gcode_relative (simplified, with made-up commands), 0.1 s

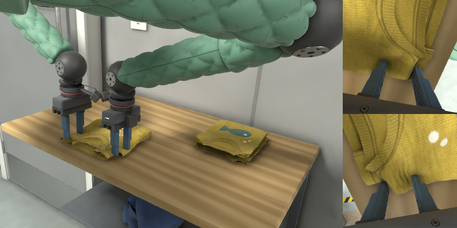R 594 -93 843, -5 0 -100, 100 1 -5, 37. L 575 88 844, -4 0 -100, -100 -1 4, 40. Base. Camera -13 -658 1283, 78 51 -37, 56 -82 5

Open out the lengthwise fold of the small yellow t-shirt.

T1 G91 G1 X1.4 Y0.2 Z-0.2 A0.0 B0.0 C0.0 S34.0
T2 G91 G1 X0.0 Y0.0 Z0.0 A0.0 B0.0 C0.0 S37.1
